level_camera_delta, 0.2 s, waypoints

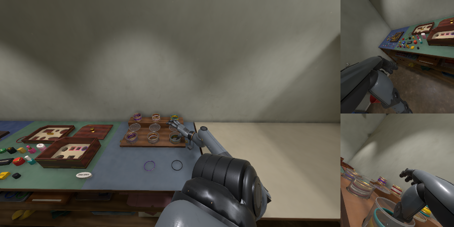R 14 574 628, -67 61 42, -44 -78 44, 96, tips 17 -32 110, 31 125 111, 6 126 112, -20 125 109. L -558 261 -83, 0 100 0, 87 0 -50, 96, tips 17 13 122, 29 -106 123, 6 -107 125, -18 -107 121. Base. Head -60 33. Camera 643, 0 55 84, 100 0 0

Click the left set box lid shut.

R478494519507500510500t500500500i500500500m500500500r500501500 L500500500 B500500500
